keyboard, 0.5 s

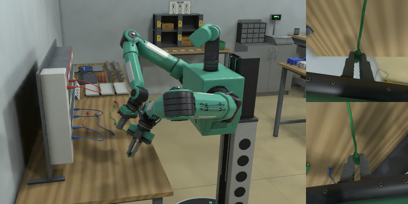R -172 691 1561, -51 86 2, -58 -33 -75, 12. L -96 689 1268, -45 86 -25, 86 34 -38, 11. Base. Camera 822, 0 33 94, 100 0 0

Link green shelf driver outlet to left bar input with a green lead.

R> a86 r63 s21 k11 q24 j5 x11 L> a105 r63 w26 i8 e27 j10 x11
